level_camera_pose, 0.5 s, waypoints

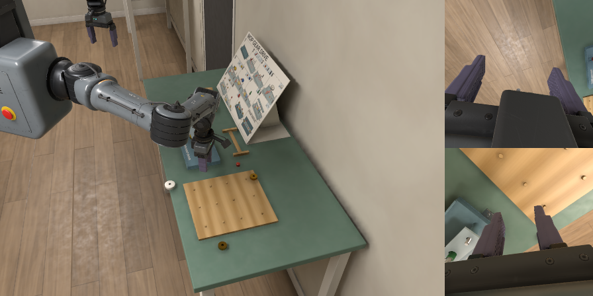R -63 955 1023, 1 100 1, -27 1 -96, 44. L -505 695 1511, 0 100 0, 95 0 -31, 94. Base. Camera 1067, 0 65 76, 100 0 0
R484739506501600501473501404044 L374674628500600500595500469094 B500500500

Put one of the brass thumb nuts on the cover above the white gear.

R492741471501600501532501405044
